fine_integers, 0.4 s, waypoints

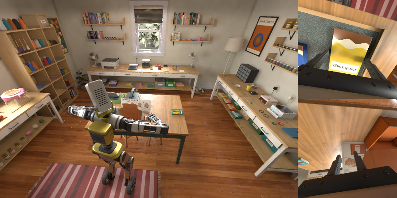R 445 -268 150, 53 31 -79, -51 86 0, 38. L 344 379 32, 0 0 -100, -25 97 0, 110. Base. Camera -634 -618 1234, 79 25 -56, 31 -95 0
44483,-26787,14974,-6583,24060,2253,3787,34410,37881,3192,-3905,31159,12,10990,0,0,0

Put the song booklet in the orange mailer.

44519,-26750,14927,-6584,24059,2253,3787,34396,37865,2354,-3922,31104,22,11000,-15,-1,3
